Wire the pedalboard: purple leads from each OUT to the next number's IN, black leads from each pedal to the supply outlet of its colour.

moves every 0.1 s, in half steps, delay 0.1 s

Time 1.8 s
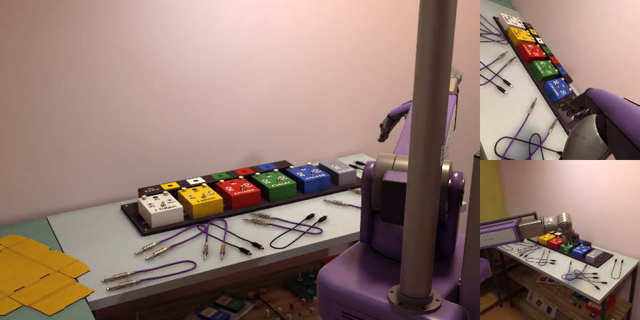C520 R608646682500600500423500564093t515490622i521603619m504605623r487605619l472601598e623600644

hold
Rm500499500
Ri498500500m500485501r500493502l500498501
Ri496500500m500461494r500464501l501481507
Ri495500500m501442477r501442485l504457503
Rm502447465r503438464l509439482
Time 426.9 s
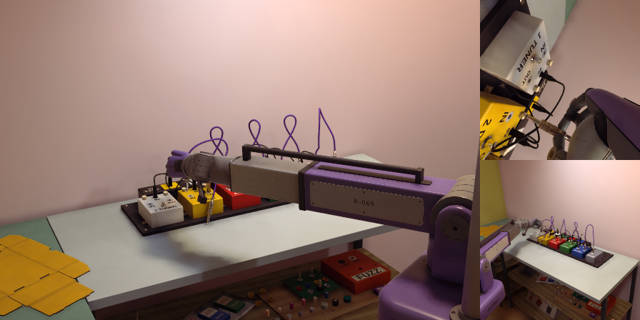C520 R457667687523535591403500524000t518537605i519556603m507533570r492529564l483531556e494644623

hold
hold
hold
R503506504496500501500
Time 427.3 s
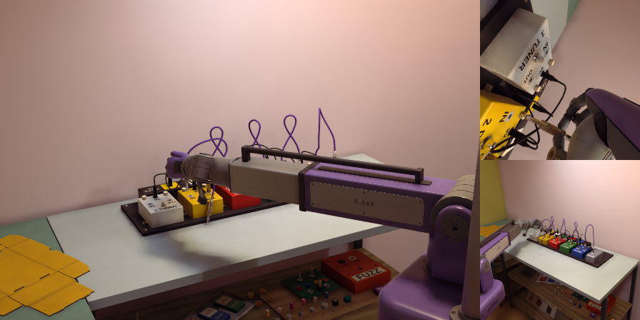C520 R457667687522534591403501524000t518537604i520557604m507533570r492529564l483531556e494645623

R503514506494498499500
R507514507493498497500
R510508508
R510502512
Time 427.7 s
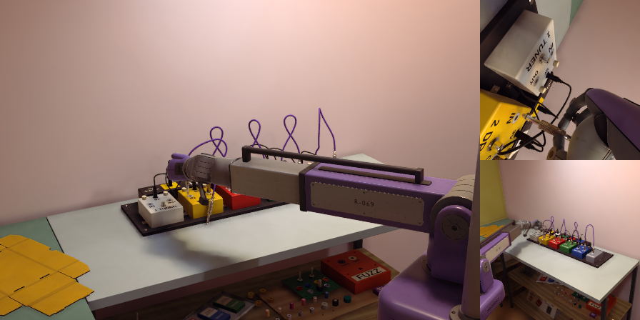C520 R457670689522537590403503523000t518537604i520557604m507533570r492529564l483531556e495645625

R510502512
R507506507
R507514503
R504518499
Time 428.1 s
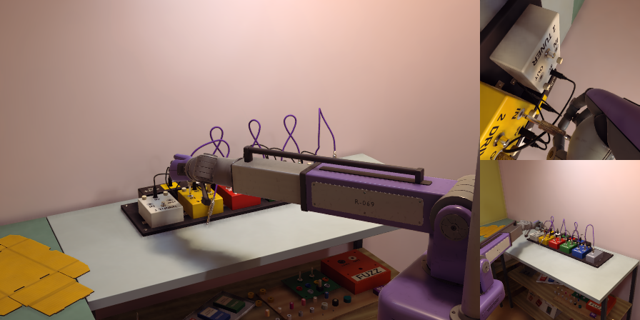C520 R459672691522538590403503523000t518537604i520557604m507533570r492529564l483531556e496647627

R502520498
R501514496
hold
Rt502510493i501492495
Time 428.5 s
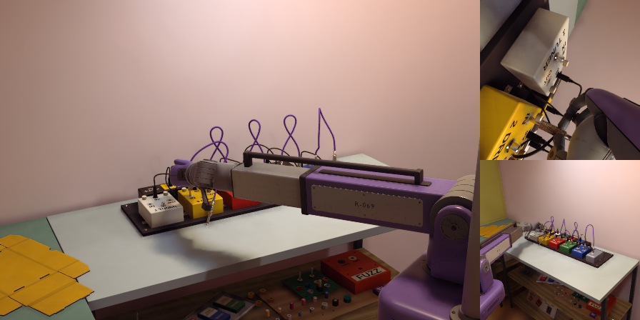C520 R459675690522538590403503523000t518537604i520557604m507533570r492529564l483531556e496649626

Rt502512492i501490494
Rt502513491i502488493
R502502502t503518487i503484489l500500501
R502508502t502515490i503488493
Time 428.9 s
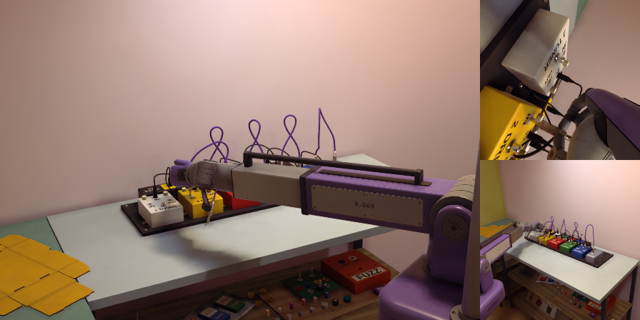C520 R459675690522538590403503523000t518537604i519557603m507533570r492529564l483531556e496649626

R502514502t502512492i502491495
R502516502t502515491i503487492
R502516502t502517489i503485490
R503520504t503519487i503484487
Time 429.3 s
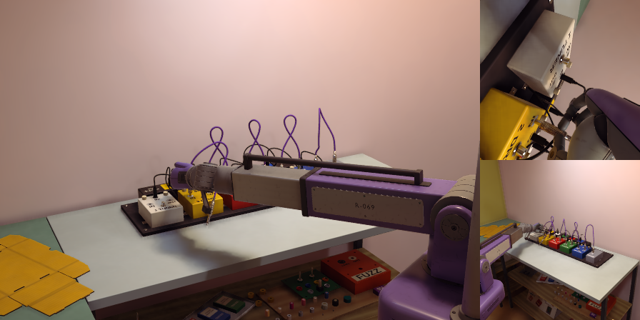C520 R459677690522538590403502523000t517537605i519556603m507532570r492529564l483531556e496652627

R503522504t503521485i504482486
R503522504t504522483i505481484
R503516504
hold
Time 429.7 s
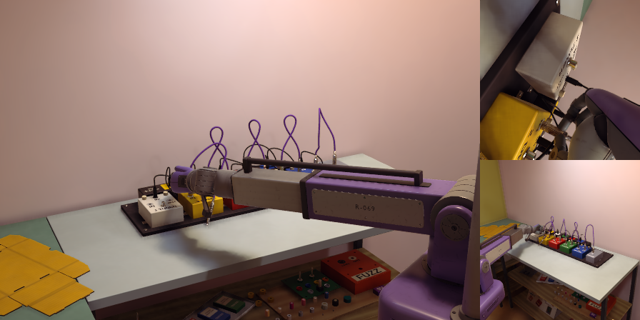C520 R459680690522537590403502523000t516537604i519556603m507532570r492529564l483531556e496654627

hold
R505504505t505521484i505481485m500500501
R505498505t504514492i503489492m500500503r500500503l501499504
R505496505t502500497i500503499m500501510r499501509l500501511
R505496505t501492500i498511502m499503514r499501508l500501512
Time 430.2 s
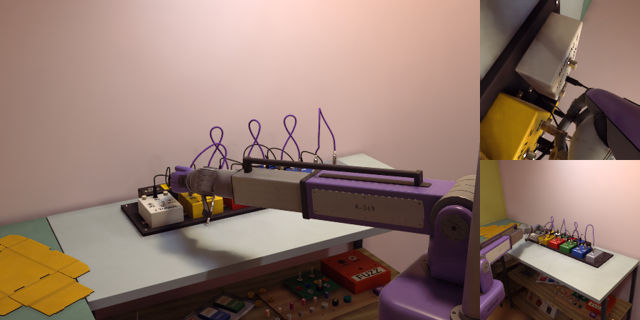C520 R459680690522538590403503523000t516537605i519556603m507532570r492529564l483531557e496654627

R503496504t500490501i498512503m499503512l499502510
Rt500489502i498512503r500501503
R502496500t500495500i499504501m500501503r500501503l500501502
R502494498t501499499m500501503r500501503l501501502
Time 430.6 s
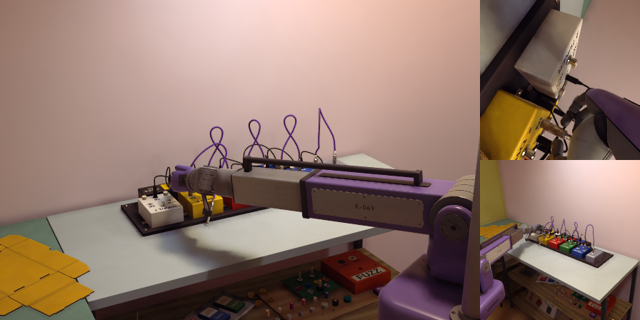C520 R459679691522538590403503523009t517528605i517568605m506535584r492530574l481532568e496653627

R499484484i500498500m500501502r500501503
R496474466498500500500t500501500
R498468456494496501500l501500501
R506468456488492502500
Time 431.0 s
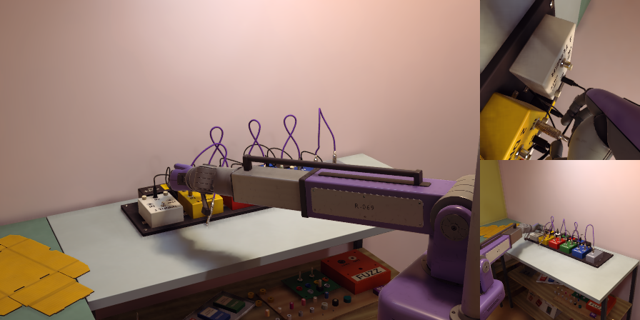C520 R458676687522538590403503522010t518527604i517568606m506536587r492531578l482532570e496649623

R521474472480486503500l500500501
R534482484472480505500
R541490493471476509500
R539496493472474511500
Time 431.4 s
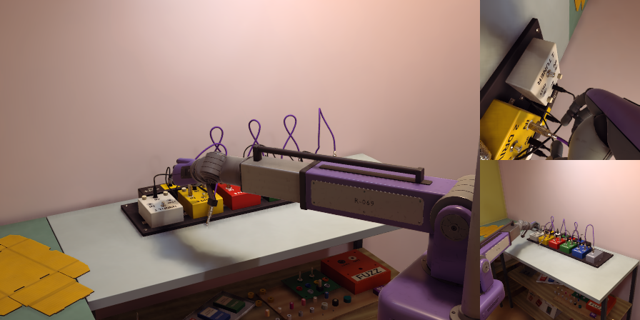C520 R461672681513549586401503513010t517527604i517568606m506536587r492531578l482532571e503642623

R537500493474472513500
R534504496476472514500
R532510496479472518500
R532516496479472520500
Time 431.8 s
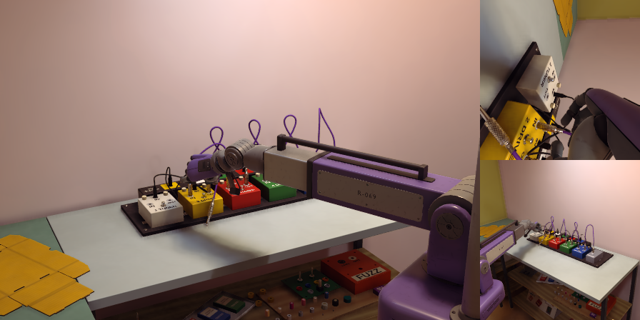C520 R468673679491565575400494492010t517527604i517568606m506536587r492531578l482532571e521639631

R530518497481472522500
R528520499482472524500
R526524499484472527500
R526528497485474529500
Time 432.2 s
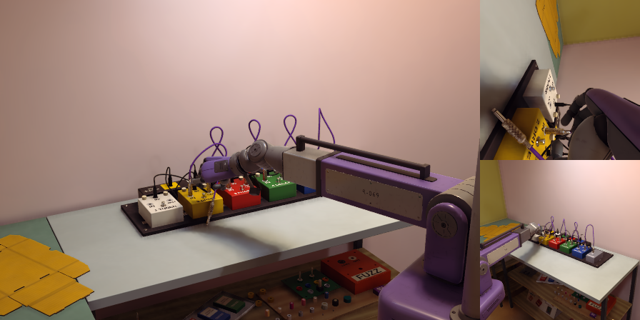C520 R473677678467571562406478475010t517527604i517568606m506536587r492531578l482532571e534646639

R526532497487478531500
R526536497489482530500
R522536498493486528500
R516532497494490523500
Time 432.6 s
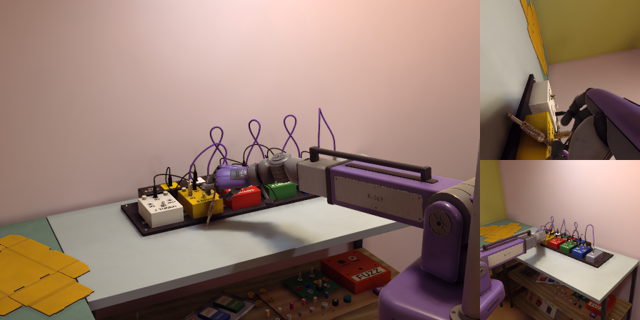C520 R477684677445566550417457465010t517527604i517568606m506536587r492531578l482532571e543658645

R510520498496494513500
hold
hold
R502498500500500500500
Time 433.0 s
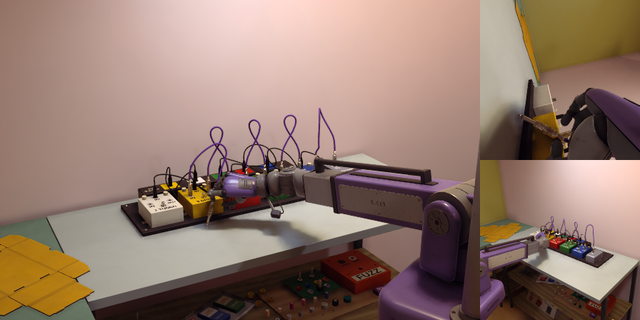C520 R478688677438562547422450463010t517527604i517568606m506536587r492531578l482532571e545663646

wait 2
R490504500
R482510499502498502500
R480512502
R487510504
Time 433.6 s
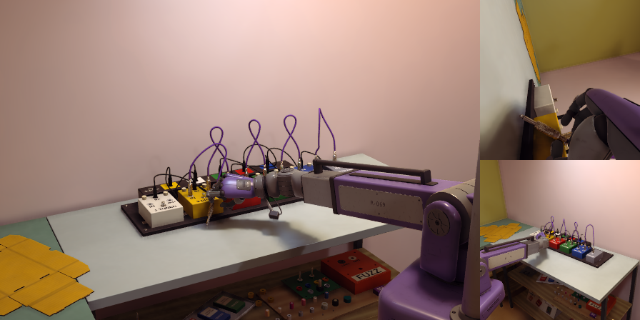C520 R476689677437562547422450462010t517527604i517568606m506536587r492531578l482532571e544664647

R489510506
R491508506
R497504505
R500500502
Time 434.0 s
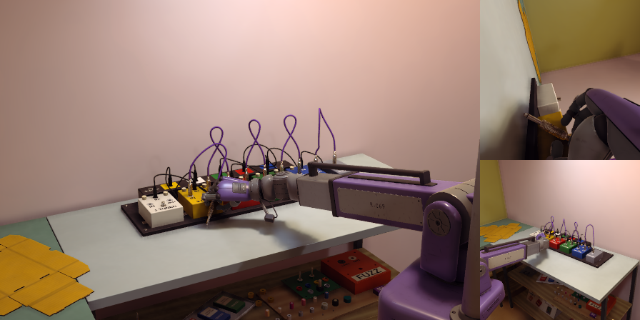C520 R473691678437561547423450462010t517527604i517568606m506536587r492531578l482532571e541666648

hold
hold
Rt500503499i500496499
Rt500505500i501495499
Ri501495499
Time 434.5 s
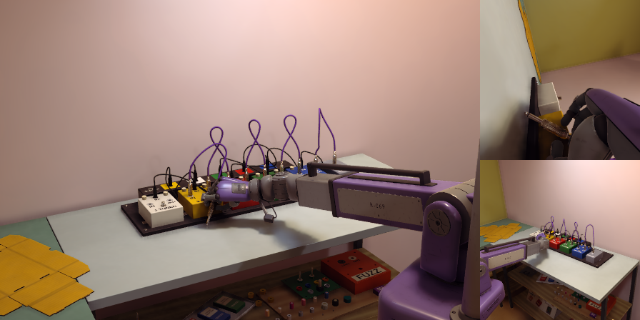C520 R473691678437561547423450462006t517530604i518565605m506536587r492531578l482532571e541666648

Ri500495499
Ri500495499
Rt500501499
Rt500502499i500496499
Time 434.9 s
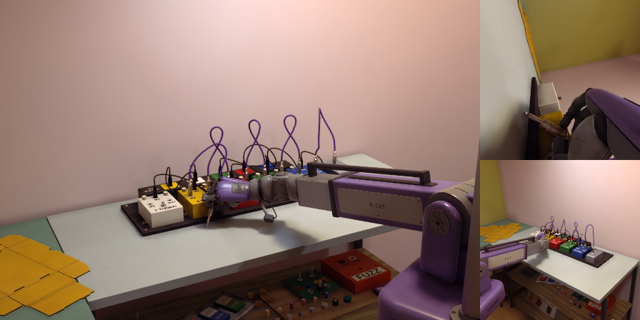C520 R473691678437561547423450462000t517533604i519560604m506536587r492531578l482532571e541666648

Rt500503500i500496499
Rt500504500i500496499
Rt500501499i500499499r500500499l501500500
Rt501503497i501497498m500499496r500499496l501499497
